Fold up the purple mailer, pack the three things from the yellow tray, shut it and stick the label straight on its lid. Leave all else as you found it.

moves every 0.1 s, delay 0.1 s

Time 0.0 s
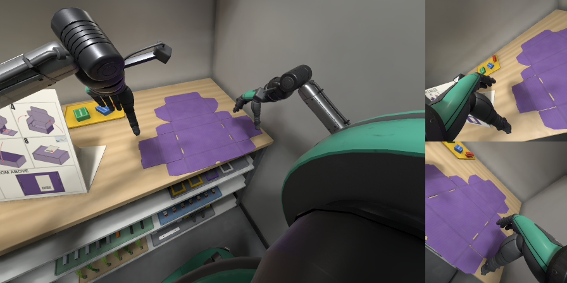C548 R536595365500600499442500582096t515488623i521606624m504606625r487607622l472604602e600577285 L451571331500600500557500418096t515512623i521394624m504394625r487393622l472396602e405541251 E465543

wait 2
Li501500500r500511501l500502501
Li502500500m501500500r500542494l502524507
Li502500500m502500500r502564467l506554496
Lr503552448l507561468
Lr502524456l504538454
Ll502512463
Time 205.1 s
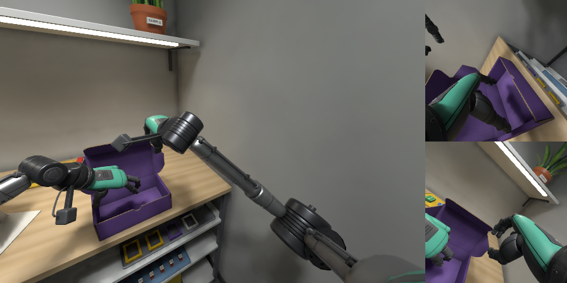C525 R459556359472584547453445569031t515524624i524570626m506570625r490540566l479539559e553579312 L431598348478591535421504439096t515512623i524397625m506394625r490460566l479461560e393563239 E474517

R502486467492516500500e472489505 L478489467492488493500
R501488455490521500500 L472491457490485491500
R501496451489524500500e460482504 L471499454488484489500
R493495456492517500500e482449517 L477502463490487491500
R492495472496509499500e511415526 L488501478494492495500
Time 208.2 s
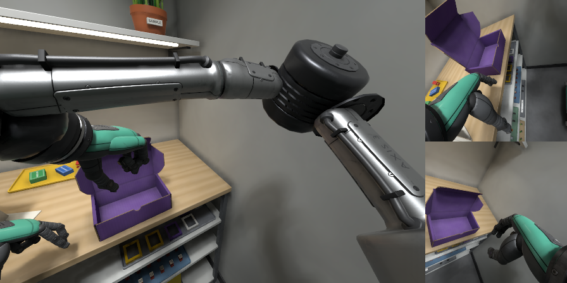C525 R460551312502598521525479595031t515524624i524570626m506570625r490540566l479539559e533506308 L408605302507599491465494407096t515512623i524397625m506394625r490460566l479461560e380559202 E474517

R501489499e501491497 L500489500e503496500
R501483498e501485496 L501483500e504491500
R501479498e501482496 L501478499e505488500
R500474499e502480496 L500474499e505485500
R500474500e501481496 L500475499e505485500
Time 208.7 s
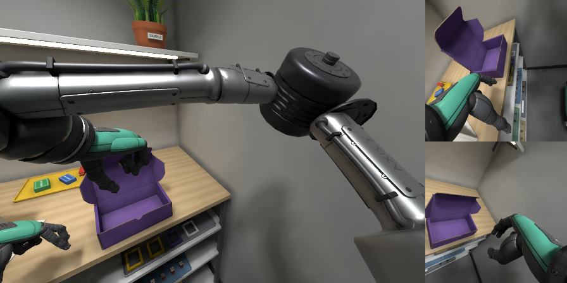C523 R459551315501598521525479595031t515524624i524570626m506570625r490540566l479539559e532508310 L406605305507599491465494407096t515512623i524397625m506394625r490460566l479461560e380563205 E474517

R500478500e501482497 L500478500e505485500
R500479501e501482497 L500479501e505483500
R500479501e501481497 L500479501e504482500
R501480500e501481497 L500479500e504483500
R500480500e501482497 L501479499e504484500
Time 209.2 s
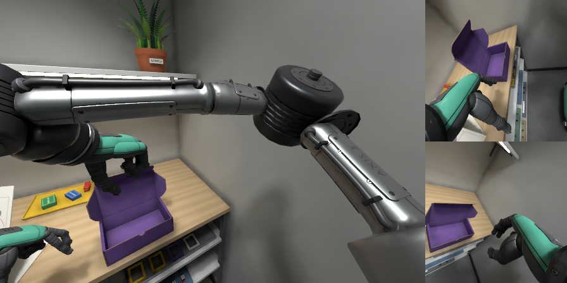C521 R457551320501598521525480595031t515524624i524570626m506570625r490540566l479539559e530511313 L404605310507599491465494407096t515512623i524397625m506394625r490460566l479461560e380567210 E474517

R500481500e500482497 L500480500e504484500
R500481500e500483498 L500482500e504484500
R500480500e500482498 L500481500e504483500
R500479500e500481498 L500479500e504482500
R500479500e500480498 L500479500e504482500
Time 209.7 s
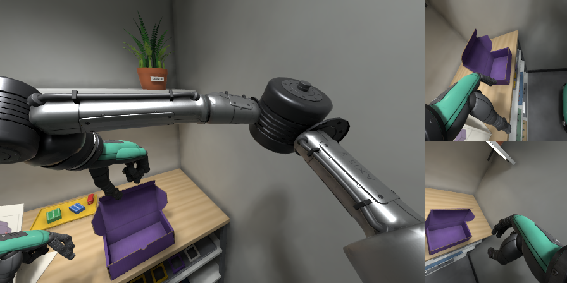C519 R455553323501598521524480595031t515524624i524570626m506570625r490540566l479539559e529513315 L402607313507599491465494407096t515512623i524397625m506394625r490460566l479461560e381571213 E474517

R500478500e500480498 L500478500e504482501
R500479501e500480498 L501479500e504483501
R500481501e500481499 L500481500e504484501
R500485501e500482500 L500485500e505486500
R500490500e500486500 L500491500e504491501
